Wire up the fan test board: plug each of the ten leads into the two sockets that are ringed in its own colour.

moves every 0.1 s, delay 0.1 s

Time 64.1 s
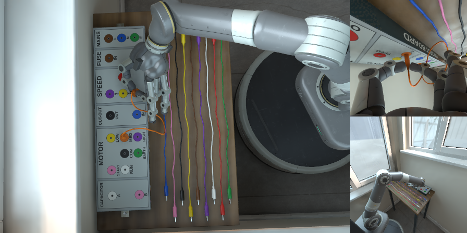C583 R467829307462571441573484434008t500481658i530597675m500513660r470599675e576736317

hold
Rt500498500
R502497502m500501500
R506490508t500500501i500508496m500502500r500507496
R511482513i500517490r500514491
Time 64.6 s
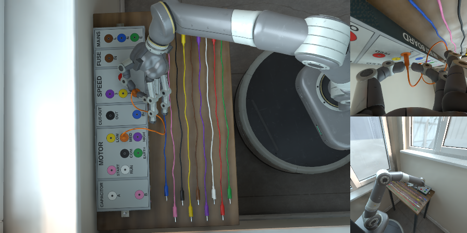C583 R467828307462571441573484434014t500479657i530597675m500516660r470599675e576736317

R514476516t500501500i500518489r500515491
R515474519503499499500i500516489m500501500r500515490
R515474524509497496500i500512490r500513490
R514478530516496492500i500509493r500507494
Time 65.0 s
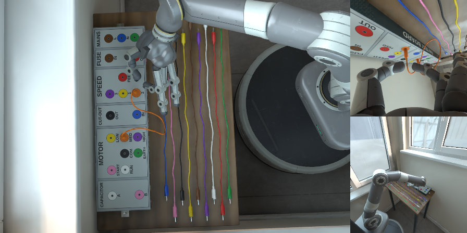C583 R473819314462572442573485434015t500479658i530615665m500518660r470615665e583732318

R511487536523494489500i500506495r500505496
R508496539526492487500r500505496
R506499537527492485500
R506500535527492484500i500502498
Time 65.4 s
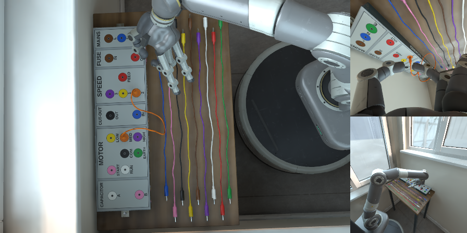C583 R478813329478591465578494438016t500479658i530624658m500518660r470622659e583732316

R506500534527492484500
R505501534527492483500r500502498
R506501535527491482500
R506506535526491481500
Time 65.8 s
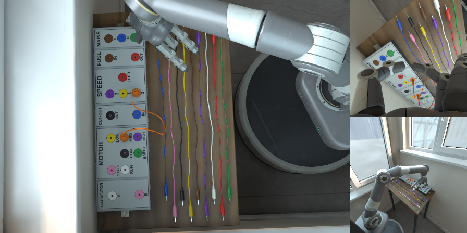C583 R482813348506600507585498448016t500479658i530623659m500518660r470623659e570739311

R506516535525492480500r500503497
R505527531523493482500
R504537521517495487500e478520490
R503538512510497492500
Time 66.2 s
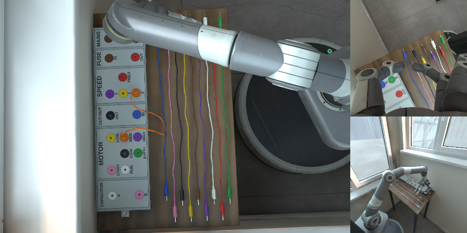C583 R486821363528587541589492456016t500479658i530623659m500518660r470623659e559749305

R501531506505498496500
R500520501
R500508500
R500502500
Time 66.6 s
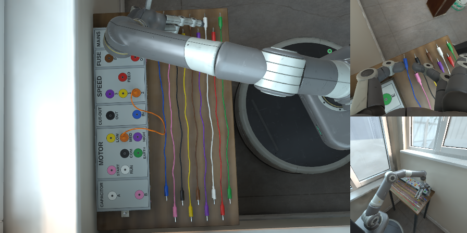C583 R486832365532582547590489457016t500479658i530623659m500518660r470622659e556752304

hold
hold
R500508500
R500515500500501500500
R500520500
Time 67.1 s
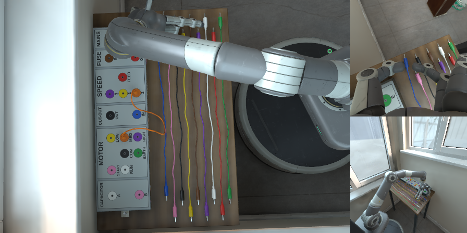C583 R486835365532582547590490457016t500479658i530623659m500518660r470622659e555753304

R500520500
R500517500
R500512500
R500506500
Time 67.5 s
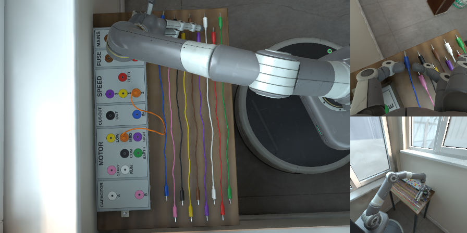C583 R486843365532582547589490456016t500479658i530623659m500518660r470622659e553755304

R500502500
Rt500504500i500502498m500496500r500502498
Rt500505500m500495500
R500501500500500500500m500495500
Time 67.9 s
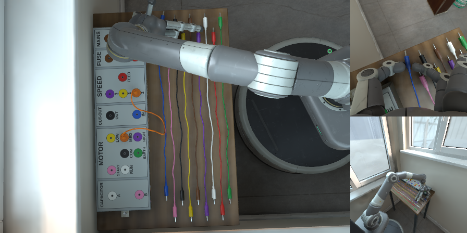C583 R486844365532582547589489457012t500481657i530622659m500517660r470623659e553755304

Rt500504500m500495500
Rt500499500m500499500
Rt500502499i500501499m500495497r500500499
R500499500i500499500m500495497r500499501
